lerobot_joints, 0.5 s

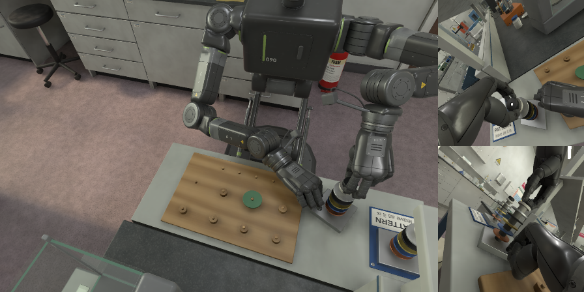R joints 53 8 -56 95 25 -36 16, 546 168 822, 39 50 -77, 46 62 63, 0, tips 21 44 80, 17 51 125, 6 43 74, -10 40 66, -22 39 60. L joints 119 52 -94 112 71 -80 65, 537 214 951, 0 1 -100, -100 -6 0, 23, tips 16 -29 124, 24 -67 126, 6 -67 125, -9 -41 57, -21 -40 52. Torso joints 173. Base. Camera 925 40 1513, -58 -21 -78, -28 96 -5
{"right_j1.pos": 53.4, "right_j2.pos": 8.2, "right_j3.pos": -56.0, "right_j4.pos": 95.2, "right_j5.pos": 25.4, "right_j6.pos": -36.2, "right_j7.pos": 15.8, "right_grip.pos": 0, "right_thumb_x.pos": 21.0, "right_thumb_y.pos": 44.2, "right_thumb_z.pos": 80.4, "right_index_x.pos": 16.7, "right_index_y.pos": 50.7, "right_index_z.pos": 125.3, "right_middle_x.pos": 6.1, "right_middle_y.pos": 43.5, "right_middle_z.pos": 74.0, "right_ring_x.pos": -10.3, "right_ring_y.pos": 39.8, "right_ring_z.pos": 66.0, "right_little_x.pos": -22.1, "right_little_y.pos": 39.0, "right_little_z.pos": 59.8, "left_j1.pos": 119.0, "left_j2.pos": 52.4, "left_j3.pos": -94.1, "left_j4.pos": 111.9, "left_j5.pos": 71.4, "left_j6.pos": -79.5, "left_j7.pos": 64.8, "left_grip.pos": 24, "left_thumb_x.pos": 16.4, "left_thumb_y.pos": -28.7, "left_thumb_z.pos": 124.4, "left_index_x.pos": 24.2, "left_index_y.pos": -66.8, "left_index_z.pos": 125.6, "left_middle_x.pos": 5.7, "left_middle_y.pos": -67.5, "left_middle_z.pos": 125.1, "left_ring_x.pos": -9.4, "left_ring_y.pos": -40.8, "left_ring_z.pos": 57.2, "left_little_x.pos": -21.1, "left_little_y.pos": -39.8, "left_little_z.pos": 52.2, "t1.pos": 172.9, "forward.pos": 0.0, "left.pos": 0.0, "turn_left.pos": 0.0}

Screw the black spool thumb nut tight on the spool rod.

{"right_j1.pos": 53.1, "right_j2.pos": 8.0, "right_j3.pos": -56.6, "right_j4.pos": 93.7, "right_j5.pos": 25.3, "right_j6.pos": -36.1, "right_j7.pos": 15.5, "right_grip.pos": 0, "right_thumb_x.pos": 21.6, "right_thumb_y.pos": 44.0, "right_thumb_z.pos": 79.9, "right_index_x.pos": 13.8, "right_index_y.pos": 50.6, "right_index_z.pos": 124.9, "right_middle_x.pos": 6.1, "right_middle_y.pos": 43.5, "right_middle_z.pos": 73.9, "right_ring_x.pos": -10.3, "right_ring_y.pos": 39.9, "right_ring_z.pos": 65.8, "right_little_x.pos": -22.0, "right_little_y.pos": 39.0, "right_little_z.pos": 59.8, "left_j1.pos": 113.9, "left_j2.pos": 57.9, "left_j3.pos": -89.0, "left_j4.pos": 102.3, "left_j5.pos": 96.7, "left_j6.pos": -63.9, "left_j7.pos": 5.1, "left_grip.pos": 8, "left_thumb_x.pos": 16.0, "left_thumb_y.pos": -53.5, "left_thumb_z.pos": 114.5, "left_index_x.pos": 22.3, "left_index_y.pos": -52.9, "left_index_z.pos": 121.7, "left_middle_x.pos": 6.1, "left_middle_y.pos": -55.1, "left_middle_z.pos": 120.4, "left_ring_x.pos": -10.1, "left_ring_y.pos": -43.5, "left_ring_z.pos": 55.7, "left_little_x.pos": -21.1, "left_little_y.pos": -40.8, "left_little_z.pos": 51.4, "t1.pos": 171.8, "forward.pos": 0.0, "left.pos": 0.0, "turn_left.pos": 0.0}
